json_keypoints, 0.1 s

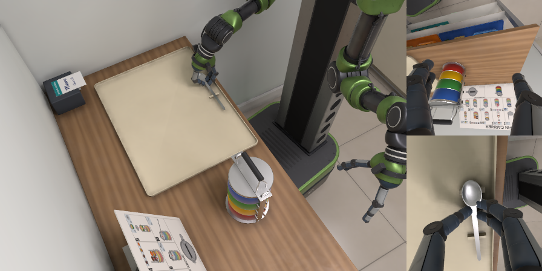R 325 -198 22, -3 1 -100, -99 17 3, 4, tips 0 -12 145, 12 10 146, -12 10 147. L 342 476 204, 38 -19 -91, 45 89 0, 126, tips 0 75 145, 12 -74 147, -12 -74 147. Base. Camera 879 571 1139, -30 -44 -85, -79 62 -4
{"right": {"points": [328.9, -198.6, 141.8, 336.8, -199.7, 21.5, 312.7, -195.6, 22.3], "thumb": [0.0, -11.7, 144.6], "index": [11.5, 10.0, 146.4], "middle": [-11.5, 9.7, 146.5]}, "left": {"points": [297.1, 499.2, 312.3, 375.5, 541.4, 203.6, 309.3, 411.2, 203.5], "thumb": [0.0, 75.2, 145.4], "index": [11.5, -74.1, 146.5], "middle": [-11.5, -74.1, 146.5]}, "base": [0.0, 0.0, 0.000]}

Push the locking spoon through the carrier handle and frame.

{"right": {"points": [328.2, -199.1, 146.8, 334.0, -199.9, 26.5, 314.3, -196.5, 27.2], "thumb": [0.0, -2.0, 140.6], "index": [11.5, 3.2, 144.0], "middle": [-11.5, 1.7, 143.5]}, "left": {"points": [297.0, 499.0, 312.5, 375.4, 541.3, 203.8, 309.1, 411.1, 203.6]}, "base": [-0.1, -0.1, 0.000]}
